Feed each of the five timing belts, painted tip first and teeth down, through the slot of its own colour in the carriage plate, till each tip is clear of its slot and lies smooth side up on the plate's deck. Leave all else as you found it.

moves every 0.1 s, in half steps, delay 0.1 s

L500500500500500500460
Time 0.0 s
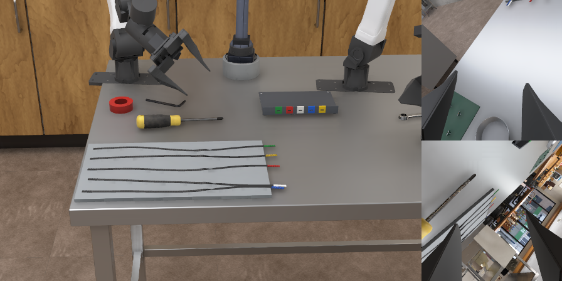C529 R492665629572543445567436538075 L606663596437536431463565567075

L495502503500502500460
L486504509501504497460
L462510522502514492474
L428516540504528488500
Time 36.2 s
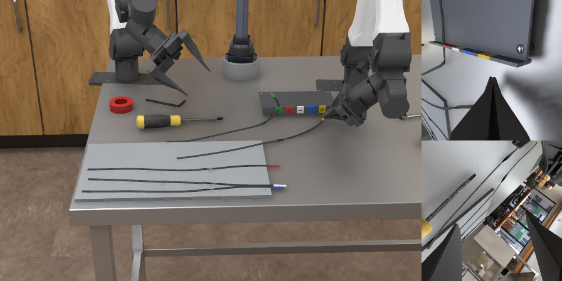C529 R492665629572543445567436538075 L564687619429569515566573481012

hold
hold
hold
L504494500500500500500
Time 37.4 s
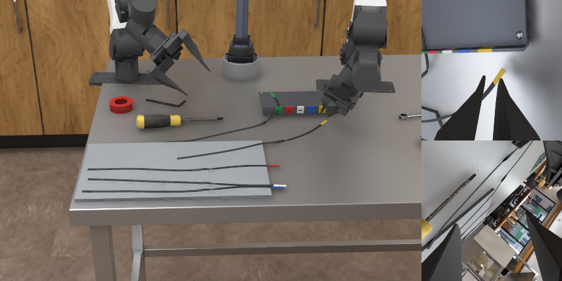C529 R492665628572543445567436538075 L564684617465593509585536462016

L492496491479516440500
L493494493482514452500
L494496494487510468500
L496498498494506483500
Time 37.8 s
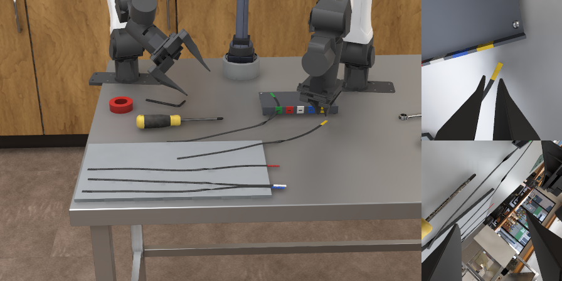C529 R492665629572543445567436538075 L562683616496600500587503451016

L499500498497502492500
hold
hold
L497506495500508500500
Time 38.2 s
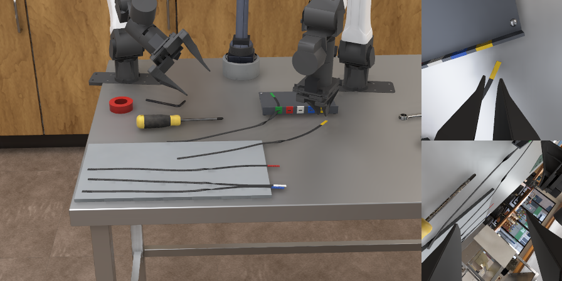C529 R492665629572543445567436538075 L562683616499600499587500450016

L495514489500516500500
L494524487500522500500
L494528487500524500500
L495526492500520500500
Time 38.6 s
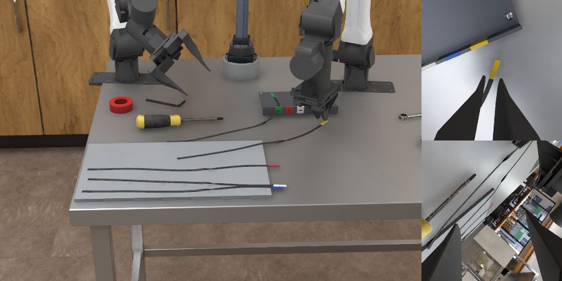C529 R492665629572543445567436538075 L561687614499600499580500440016

L499520498
L501516502
L499512503
L499512503503502501491
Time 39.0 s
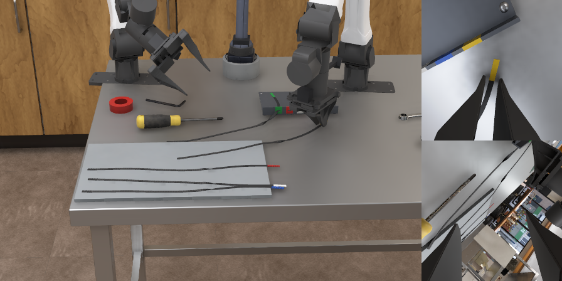C529 R492665629572543445567436538075 L561689613499600498578500437016

hold
hold
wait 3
L498500501500498500500
L500488500501494502500
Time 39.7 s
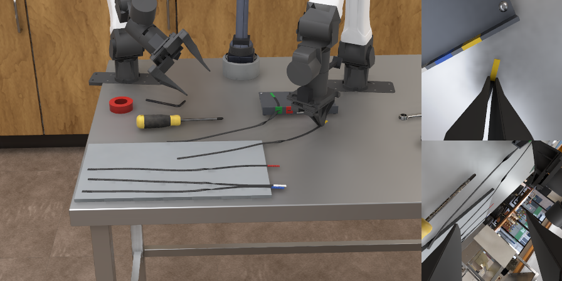C529 R492665629572543445567436538075 L561689613499600498578500437006

L503482501499478503500
L499478503497462502500
L500478504497454502500
L501484509498458501500
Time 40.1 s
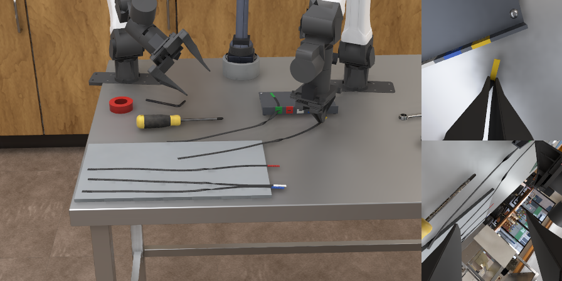C529 R492665629572543445567436538075 L562686614499600498589500454006

L501490509498474501500
L499496510
L502500511
L503500512
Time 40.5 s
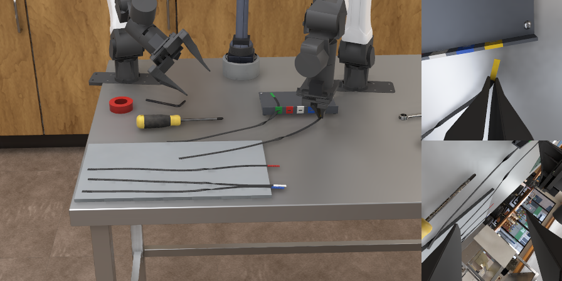C529 R492665629572543445567436538075 L562685616498600498593501464006

L500498512
L499498510
L499498506502500499500
hold
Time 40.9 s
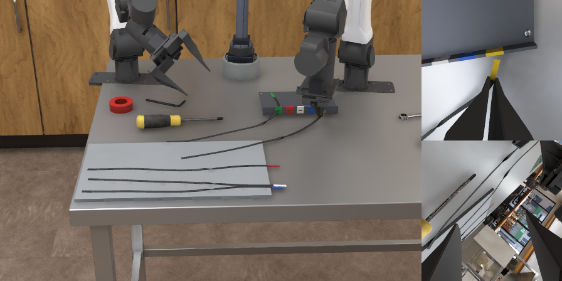C529 R492665629572543445567436538075 L561685617498600498593501464006

hold
L500500500
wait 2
L499502503
L498504504502500499500
L498506504
hold
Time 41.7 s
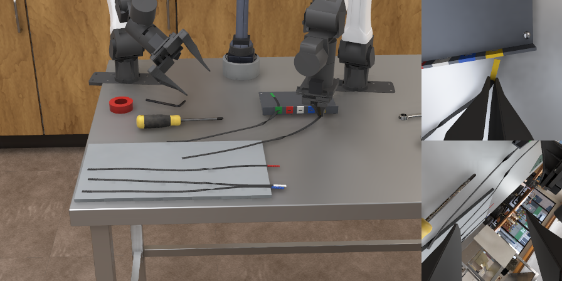C529 R492665629572543445567436538075 L561685618499600499593501464006

hold
L501500502
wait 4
L499500503
L500500504
L500500504
L501500506499498498500
L501500506499494498500
L503500505500488500500
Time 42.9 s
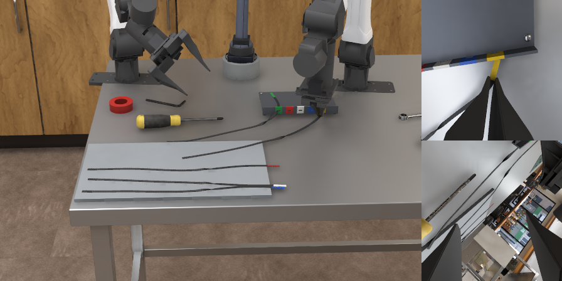C529 R492665629572543445567436538075 L562685618500600499593500464006

L503500505500480500500
L506498506500470500500
L509498506500462500500
L511500507500462500500
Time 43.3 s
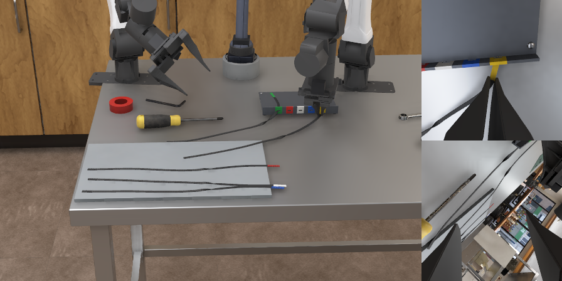C529 R492665629572543445567436538075 L562685619500600499598500478006

L507500507500474500500
L503500505
hold
hold
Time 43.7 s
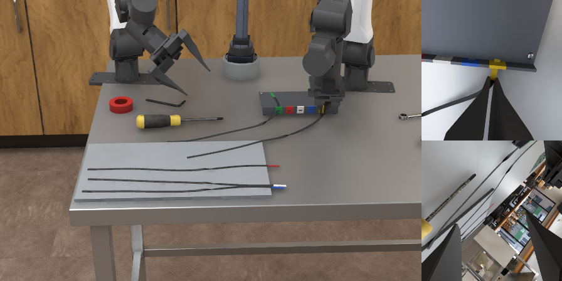C529 R492665629572543445567436538075 L563685620500600499600500492006

hold
L504500510500488500500
L505500516500482500500
L503500524500484500500
L502500525500490500500
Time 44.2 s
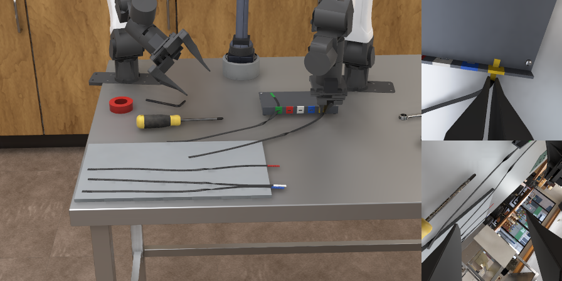C529 R492665628571543445567436537075 L564685622500600499600500499006

L502502518
L501502509500498500510
L501500506502500499507
hold
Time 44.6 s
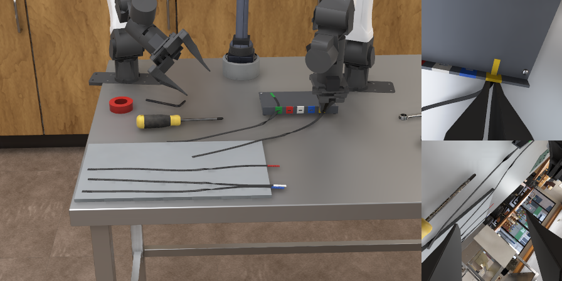C529 R492665629572543445567436538075 L564685624500600498600500502014

hold
hold
L501490502500500500500
L502482499
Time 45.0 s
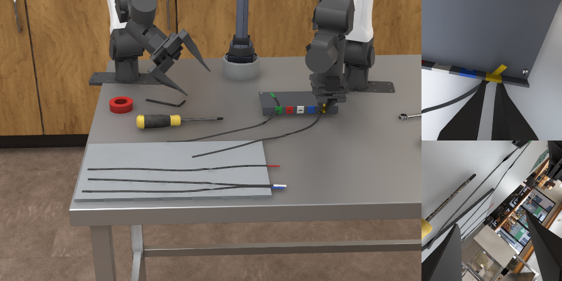C529 R492665628571543445567436538075 L564685624500600498600500502013

L500474504496500500500
L499472513488500500510
L500480526477500500500
L502494537472502501500
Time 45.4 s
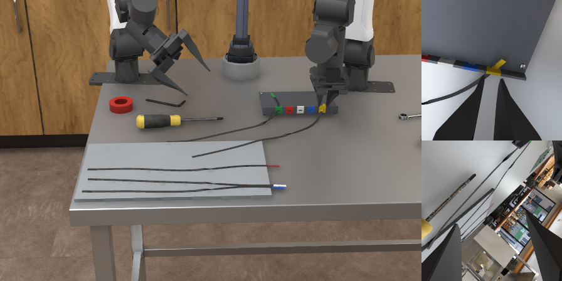C529 R492665628571543445567436537075 L563680625499600490600501502023

L506508532478502499500
L504514514
hold
hold
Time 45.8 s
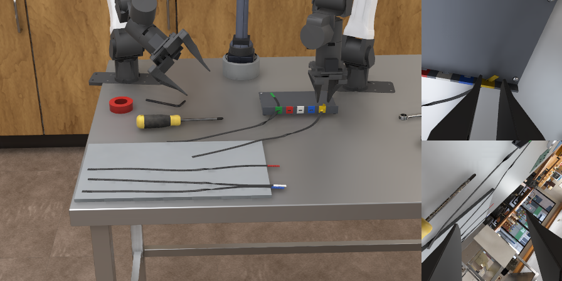C529 R492665629572543445567436538075 L564682629499598481600501501023

L501502502
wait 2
L500506500500500500500
L501510502
L498516504503502501500
L496520505
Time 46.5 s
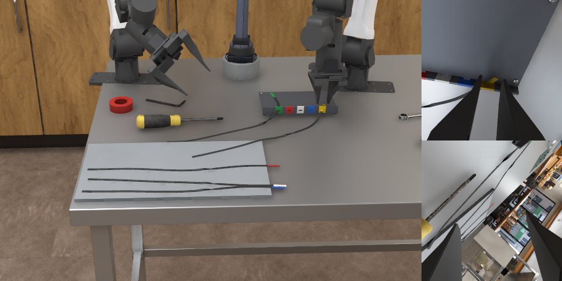C529 R492665629572543445567436538075 L564683629499598481600501501023

L496518505
L499512503
L499508503500500500484
hold
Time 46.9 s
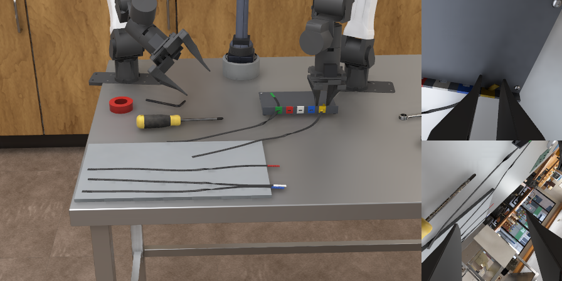C529 R492665629572543445567436538075 L564685630499598482600501500023

hold
L499510503
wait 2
L500506504
L501502509
L501500516500498500500
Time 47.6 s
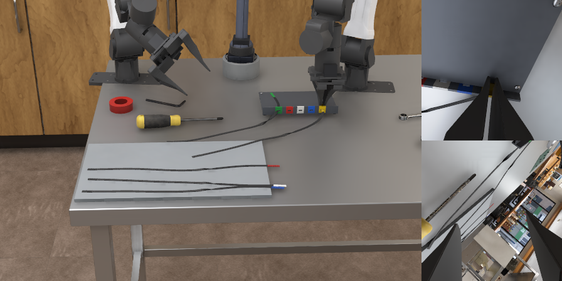C529 R492665629572543445567436538075 L563685630499598481600501500006

L500498526500494500500
L493496545503482501500
L484494564507466500500
L482496577507450500500
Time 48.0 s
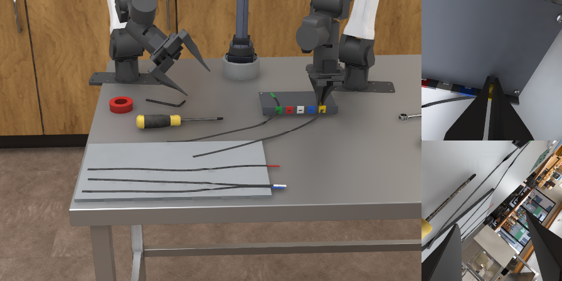C529 R492665629572543445567436538075 L562684635501598480599502512006

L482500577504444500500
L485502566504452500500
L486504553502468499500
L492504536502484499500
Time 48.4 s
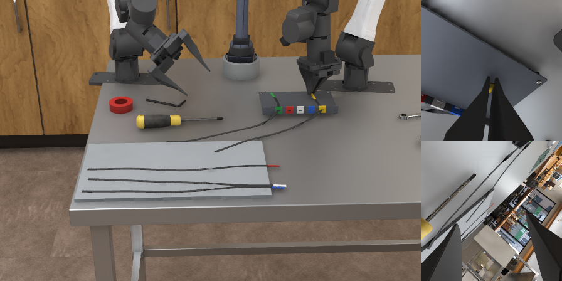C529 R492665629572543445567436538075 L558684647506598483591502541006

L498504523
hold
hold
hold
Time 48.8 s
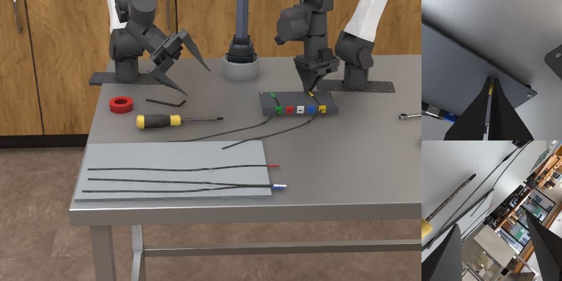C529 R492665629572543445567436538075 L557684649506598484590502543006

hold
hold
L502502503500500500510
L502502503500500500509
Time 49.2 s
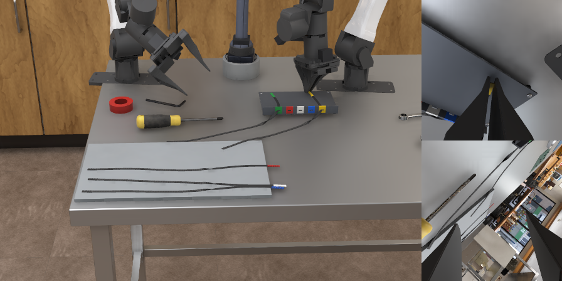C529 R492665629572543445567436538075 L557684650506598484590502543015

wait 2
L503498501
L501494497
L498484489499502498500
L492470472498506497500
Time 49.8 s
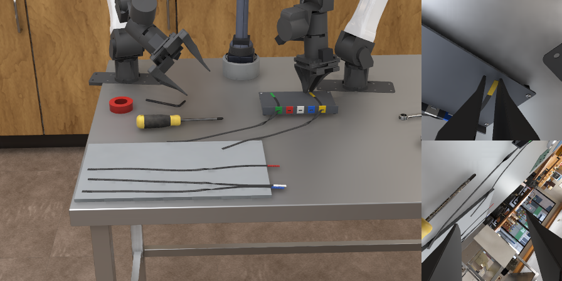C529 R492665629572543445567436538075 L557684650506598484590501543015

L485462453494518490510
L480464435489534483500
L478472427484548475500
L480480423484556470500
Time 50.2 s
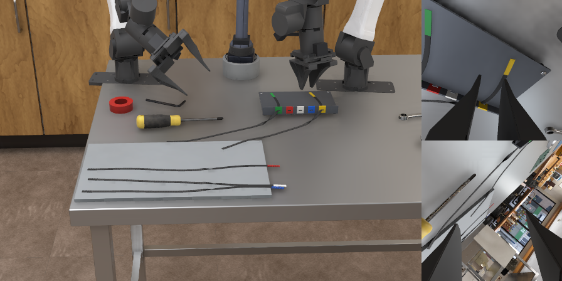C529 R492665629572543445567436538075 L554678640511597478596496529025

L480486423483558468500
L478490419480562468500
L476492421480562468500
L475496419480562468500
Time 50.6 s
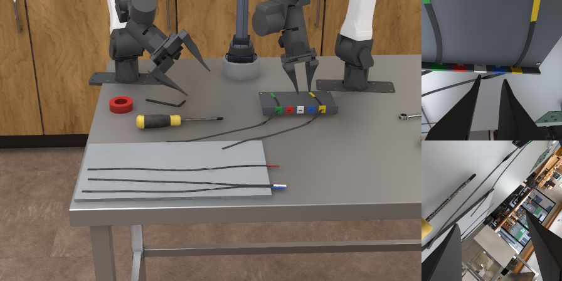C529 R492665629572543445567436538075 L551675626518590461597477493025

L475498419481560467500
L477502418481562467500
L478504419481560467500
L473504420480562468500
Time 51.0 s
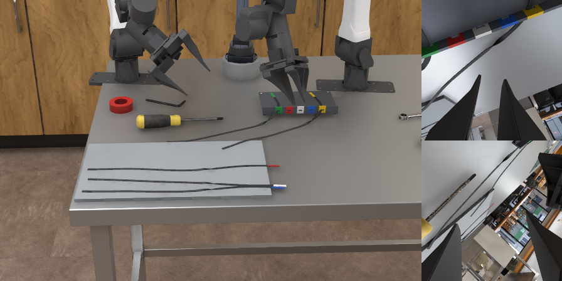C529 R492665629572543445567436538075 L547675611518581444580455461025

L474508422481560467500
L474510422480562465500
L476510421480562465500
L477510422481562467500
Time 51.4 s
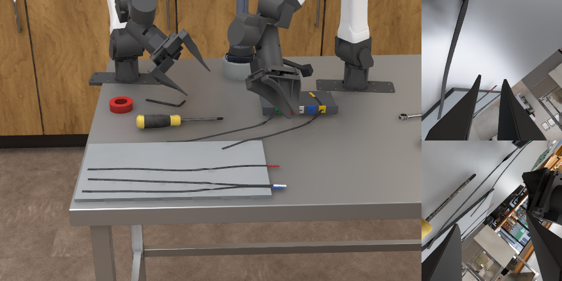C529 R492665629572543445567436538075 L542676596508570429549435442025

L475512423483560468500
L475514423481562467500
L477518425483558468500
L477522425485552472500
